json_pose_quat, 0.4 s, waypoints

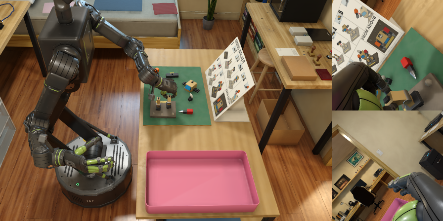R 219 -539 1097, 87 49 4, 49 -87 10, 96, tips 15 -12 123, 21 106 124, 4 106 125, -13 107 122, -28 104 102. L 485 -62 913, 4 35 -94, -100 0 -5, 3, tips 17 -35 124, 17 -61 125, 6 -45 62, -10 -43 55, -22 -42 50. Base. Camera 383 -1183 1963, 6 69 -72, 100 -4 4
{"right": {"position": [0.219, -0.539, 1.097], "rotation": [0.151, -0.661, -0.210, -0.704], "gripper": 0.096, "thumb": [0.015, -0.012, 0.123], "index": [0.021, 0.106, 0.124], "middle": [0.004, 0.106, 0.125], "ring": [-0.013, 0.107, 0.122], "little": [-0.028, 0.104, 0.102]}, "left": {"position": [0.485, -0.062, 0.913], "rotation": [0.141, -0.698, 0.694, 0.109], "gripper": 0.003, "thumb": [0.017, -0.035, 0.124], "index": [0.017, -0.061, 0.125], "middle": [0.006, -0.045, 0.062], "ring": [-0.010, -0.043, 0.055], "little": [-0.022, -0.042, 0.050]}, "base": [0.000, 0.000, 0.000]}

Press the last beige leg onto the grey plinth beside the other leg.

{"right": {"rotation": [0.150, -0.661, -0.210, -0.704]}, "left": {"position": [0.481, -0.062, 0.899], "rotation": [0.148, -0.686, 0.704, 0.113], "gripper": 0.000, "thumb": [0.021, -0.063, 0.112], "index": [0.020, -0.034, 0.112], "ring": [-0.010, -0.044, 0.055]}}
